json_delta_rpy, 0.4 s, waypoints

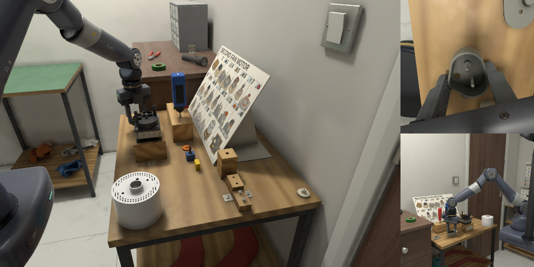R 402 429 41, 0 1 -100, 94 33 1, 47. Base. Camera 435 -463 468, 20 85 -50, 97 -23 -1

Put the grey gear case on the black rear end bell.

{"arm": {"position": {"x": 6.6, "y": -33.0, "z": 92.0}, "rotation": {"roll": 0.1, "pitch": -0.1, "yaw": -28.9}, "grip": 0.34}, "base": {"forward": 0.3, "left": 0.2, "turn_left": 0.0}}
